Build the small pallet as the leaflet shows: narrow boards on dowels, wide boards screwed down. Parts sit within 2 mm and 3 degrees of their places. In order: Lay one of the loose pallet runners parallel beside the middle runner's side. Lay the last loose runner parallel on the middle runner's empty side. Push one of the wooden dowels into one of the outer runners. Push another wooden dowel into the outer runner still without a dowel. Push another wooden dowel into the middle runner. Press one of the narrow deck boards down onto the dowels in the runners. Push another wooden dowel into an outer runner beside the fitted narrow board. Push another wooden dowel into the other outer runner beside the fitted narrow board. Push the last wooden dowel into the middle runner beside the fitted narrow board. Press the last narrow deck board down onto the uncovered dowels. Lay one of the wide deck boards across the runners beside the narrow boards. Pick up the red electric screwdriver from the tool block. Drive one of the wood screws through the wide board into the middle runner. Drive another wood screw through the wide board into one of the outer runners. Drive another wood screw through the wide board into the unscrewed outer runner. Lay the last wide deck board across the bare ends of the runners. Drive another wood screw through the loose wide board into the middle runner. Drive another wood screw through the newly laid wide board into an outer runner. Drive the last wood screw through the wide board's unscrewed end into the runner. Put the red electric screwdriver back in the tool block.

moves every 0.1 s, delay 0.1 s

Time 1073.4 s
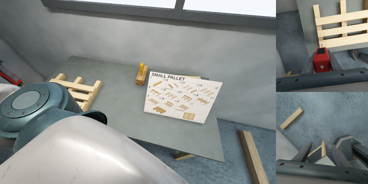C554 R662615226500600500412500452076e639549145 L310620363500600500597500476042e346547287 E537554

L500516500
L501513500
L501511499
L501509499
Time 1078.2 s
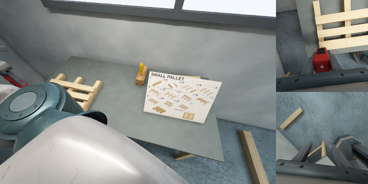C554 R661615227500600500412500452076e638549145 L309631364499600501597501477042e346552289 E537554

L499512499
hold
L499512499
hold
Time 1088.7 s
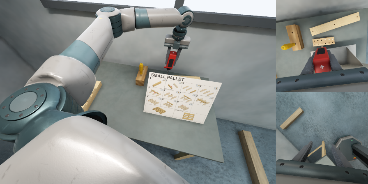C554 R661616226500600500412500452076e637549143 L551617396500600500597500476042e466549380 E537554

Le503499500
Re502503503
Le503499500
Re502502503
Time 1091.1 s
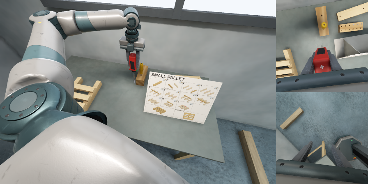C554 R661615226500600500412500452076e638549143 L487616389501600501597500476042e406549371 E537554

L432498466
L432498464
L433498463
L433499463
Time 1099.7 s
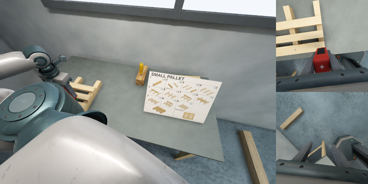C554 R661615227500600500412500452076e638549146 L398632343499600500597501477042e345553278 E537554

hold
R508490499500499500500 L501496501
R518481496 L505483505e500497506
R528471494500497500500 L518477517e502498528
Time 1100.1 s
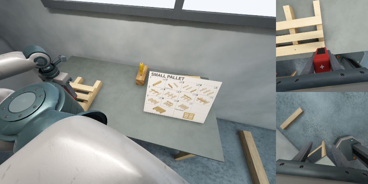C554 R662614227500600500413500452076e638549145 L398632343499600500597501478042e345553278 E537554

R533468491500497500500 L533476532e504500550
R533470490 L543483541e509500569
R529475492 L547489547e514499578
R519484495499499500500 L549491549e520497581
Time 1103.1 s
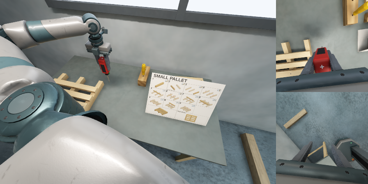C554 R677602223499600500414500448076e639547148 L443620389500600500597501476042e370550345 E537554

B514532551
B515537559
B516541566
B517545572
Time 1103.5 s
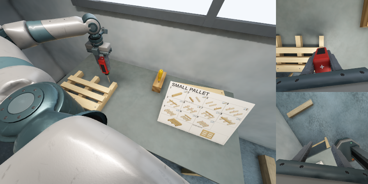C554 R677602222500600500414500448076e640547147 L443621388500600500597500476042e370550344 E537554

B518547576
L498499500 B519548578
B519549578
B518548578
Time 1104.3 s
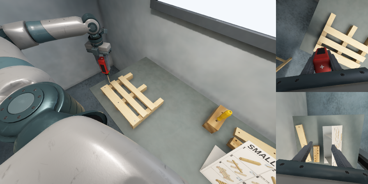C554 R677602222500600499414499448076e640547146 L443621388500600500597500476042e371550343 E537554

B513531550
B511525541
B508518532
B505512521
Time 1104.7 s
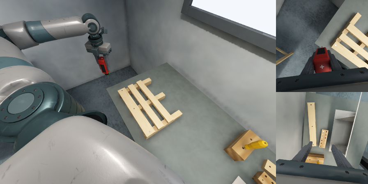C554 R677601222500600499414500448076e640547146 L444621388500600500597500476042e371550343 E537554

B503506509
hold
hold
hold
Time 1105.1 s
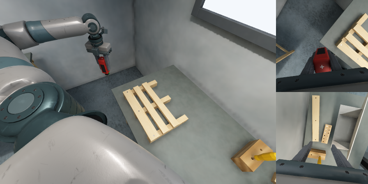C554 R677601222500600499414500448076e640547146 L444621388500600500597500476042e371550343 E537554

hold
hold
hold
hold
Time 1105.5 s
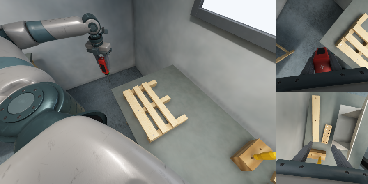C554 R677602222500600500414500448076e640547147 L444621388500600500597500476042e371550344 E537554

hold
R509517494500499500500
R518534490500498500500
R526551485500497500500
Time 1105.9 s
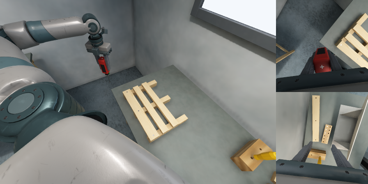C554 R677603222500600500415500448076e640547147 L444621388500600500597500476042e371550344 E537554

R531559483500497500500
R533563481501496499500
R534563481501496499500
R534564481501496499500
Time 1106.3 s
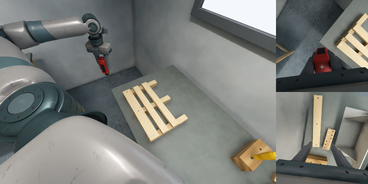C554 R687620217499600500416499445076e640549147 L444621388500600500597500476042e371550344 E537554

R534564482500496499500
R534564482500496499500
R533563482500495499500e514506526
R531558483
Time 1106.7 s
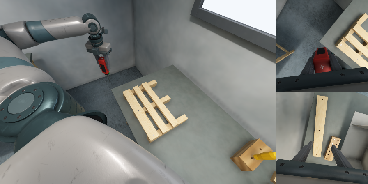C554 R698641212499600500419499441076e643551152 L444621388500600500597500476042e371550344 E537554

R527550485
R519533490
R510517494
hold
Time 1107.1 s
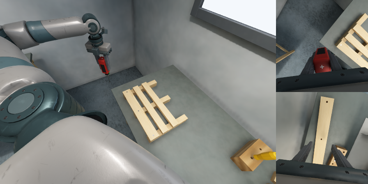C554 R706657207499600500421499439076e647554160 L444621388500600500597500476042e371550344 E537554

hold
R499499499500500499500
hold
hold
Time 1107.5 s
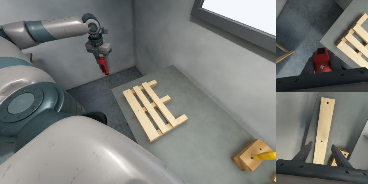C554 R708660207499600500421500439076e647554161 L444621388500600500597500476042e371550344 E537554

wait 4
R499499500
hold
hold
R499516500
R499533500
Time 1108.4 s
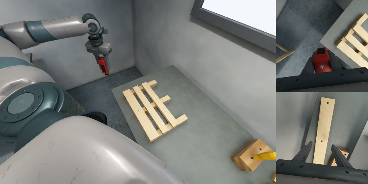C554 R708660207500600500421500439076e647554161 L444621388500600500597500476042e371550344 E537554

R499544500
R499544501
R499539500
R499533500
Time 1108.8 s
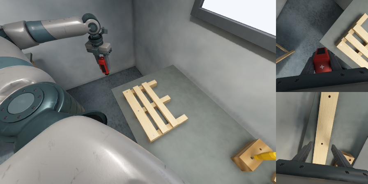C554 R707674207500600500421500439076e649558166 L444621388500600500597500476042e371550344 E537554

R499522499
hold
R500504499
hold
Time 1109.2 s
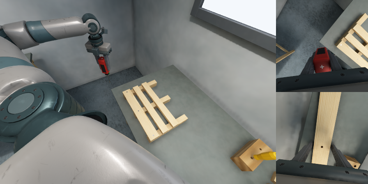C554 R707681207500600500421500439076e650563170 L443621388500600500597500476042e371550344 E537554

hold
hold
R499499499500500500460
R499499499500500500460
R499499499500500500460
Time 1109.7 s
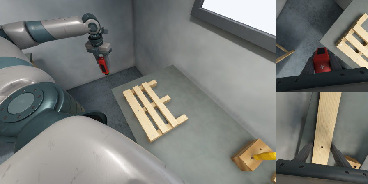C554 R707681207500600500421500439074e650563170 L444621388500600500597500476042e371550344 E537554

R499499499500500500490
R499490499500500500490e500492499
R499473499500500500490
R500455500
R499443500
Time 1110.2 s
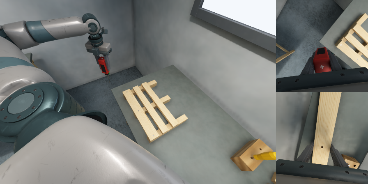C554 R707679207500600500421500439061e649561169 L443621388500600500597500476042e370550344 E537554

R493441507501503500500
R483445517501507500500
R473451529500512500500
R464456538500516500500
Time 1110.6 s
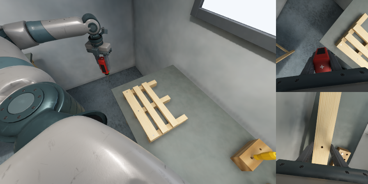C554 R706661209500600500419500441061e647554161 L443621388500600500597500476042e371550344 E537554

R460458544500518501500
R457460545501519501500
R457460546501518501500
R456461546501516501500e504489510 Le500500501
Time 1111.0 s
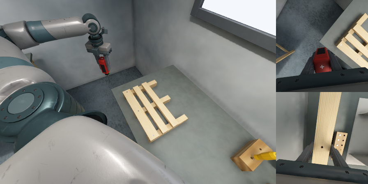C554 R694648222500600500409500458061e646551158 L444621388500600500597500476042e371550344 E537554

R457462547500513500500e506487515
R457463548500510500500e508487520
R457463548e509487524
R457463548500504501500e510487529
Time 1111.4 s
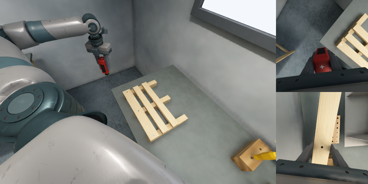C554 R680636237501600500404501473061e647547161 L443621388500600500597500476042e371550344 E537554

R456463547e510485532
R455465547e510484535
R454468548e510484540
R452474548e509483542
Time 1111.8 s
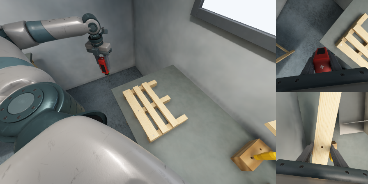C554 R666624253500600500403500477061e650543170 L443621388500600500597500476042e371550344 E537554

R449482548501499500500e508484547
R447489547501497500500
R444495547501496500500
R444498546500495501500
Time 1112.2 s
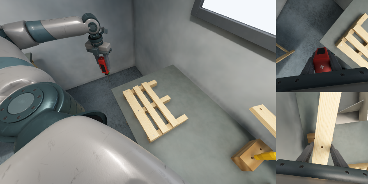C554 R653618267500600500403500476061e653537184 L443620388500600500597500476042e371550344 E537554

R443500546500495501500
R443501546500495501500e499491564
R443504545501495500500
R443509544501495500500
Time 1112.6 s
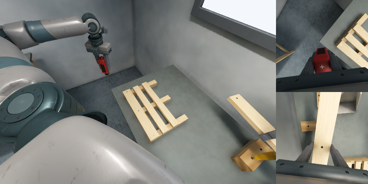C554 R633618284500600500404500471061e654535203 L443620388500600500597500476042e371550343 E537554

R443515542501496500500
R444520541501496501500e488507566
R445523539501496501500e483509568
R445525539501496501500
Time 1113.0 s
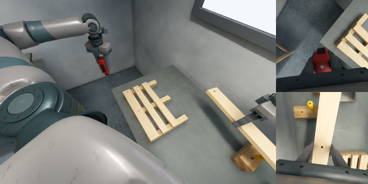C554 R614622299500600500406500467061e652535224 L443621388500600500597500476042e371550343 E537554

R445525538500496500500
R445525538500496500500
R445525538501496500500
R445526539501496500500e468519560
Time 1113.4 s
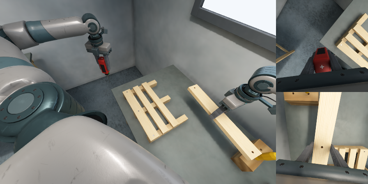C554 R597631311500600499407500462061e645539246 L443621388500600500597500476042e371550343 E537554

R445526538501496501500e463520560
R445526539501496500500e460520558
R445525539501495500500e458522555
R445526538501495500500e455523552
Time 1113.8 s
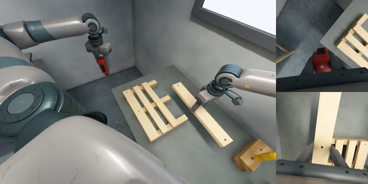C554 R579640324500600500409500458061e634546265 L444621388500600500597500476042e371550343 E537554

R445525538501496500500 Le502501502
R445525538501496500500
R445524539501496500500
R445526538501495501500
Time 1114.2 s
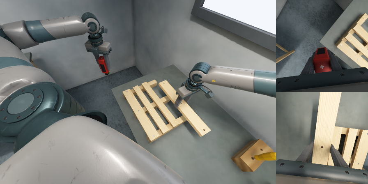C554 R562648337500600500411500454061e619552281 L444620387500600500597500476042e371550343 E537554

R450526535501495501500
R458527529
R470522520
R484514511
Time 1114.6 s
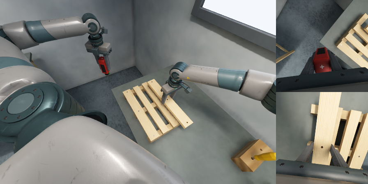C554 R545658349500600499414499450061e602561293 L444621387500600500597500476042e371550343 E537554

hold
hold
hold
hold
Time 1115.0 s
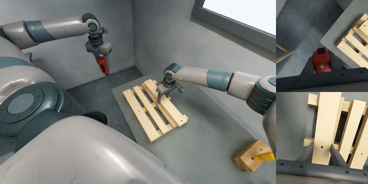C554 R541662352500600500414500449061e598564295 L444621387500600500597500476042e371550343 E537554

hold
hold
R500498498
R501498497
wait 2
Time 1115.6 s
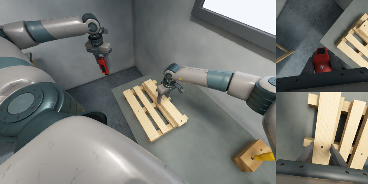C554 R541662352500600500414500449061e597564295 L444621387500600500597500476042e371550343 E537554

hold
hold
R509498508500502500500
R518499517500503500500
R524502522
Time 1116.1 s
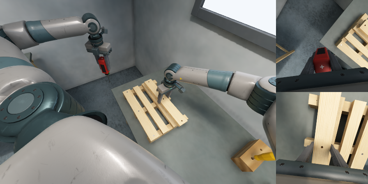C554 R542662353500600500413500450061e598564295 L444621387500600500597500476042e371550343 E537554

R523507522
R519512517501501499500
R514514512
R509512507
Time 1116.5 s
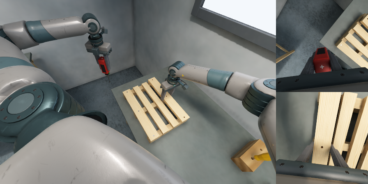C554 R549665360500600500413500452061e596567295 L444621387500600500597500476042e371550343 E537554

R505508503
R502505500
R500504499
R500503498
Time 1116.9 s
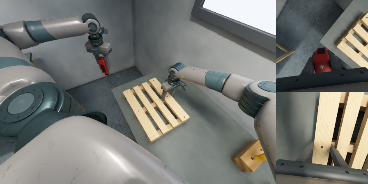C554 R551668362500600500412500452061e595570295 L444621387500600500597500476042e371550343 E537554

R500503498
hold
hold
hold
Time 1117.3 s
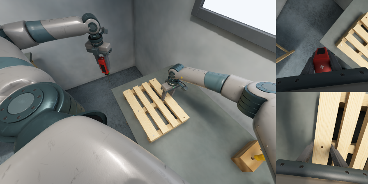C554 R551670362500600500412500452061e595571295 L444621387500600500597500476042e371550343 E537554

R500499499500500500511
hold
R500497499 L503497497
R501482497 L518493492
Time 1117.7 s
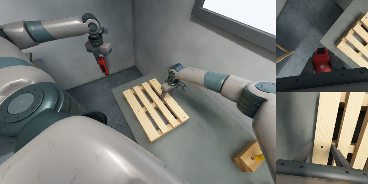C554 R551670362500600500412500452072e594571295 L444621387500600500597500476042e371550343 E537554

R504467493 L536489485
R515458481 L552485479
R526460467 L562483475
R536465455500500501500 L566481473
